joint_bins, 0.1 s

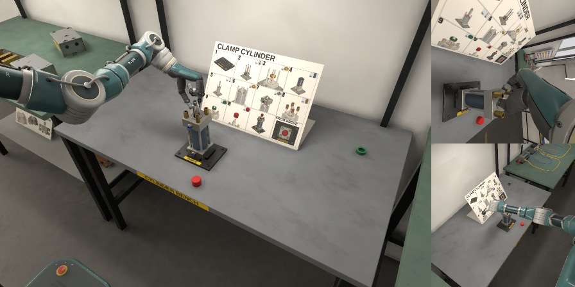R joints 48 25 -40 55 -2 -89 48, 638 -365 193, -34 -36 -87, 73 -68 -1, 2, tips 15 34 124, 16 57 125, 7 44 69, -10 40 61, -21 40 55. Torso joints 899. Base. Camera -12 -885 771, 61 42 -67, 53 -85 -6

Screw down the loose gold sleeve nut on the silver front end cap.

129 127 129 126 128 128 129 0 128 128 128 128 128 128 128 128 127 128 128 127 128 128 127 128 128 128 128
